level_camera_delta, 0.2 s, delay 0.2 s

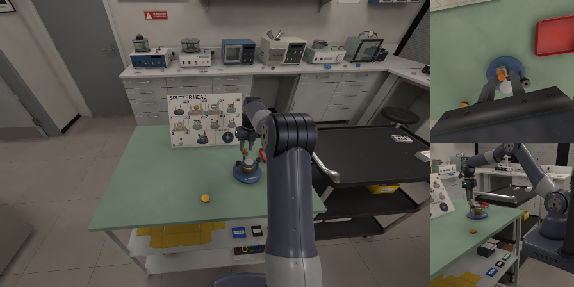R 149 549 611, 0 100 0, 97 0 23, 33. Base. Head 3 40. Camera 674, 0 65 76, 100 0 0

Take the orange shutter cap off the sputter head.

R500511500500500500500 B500500500
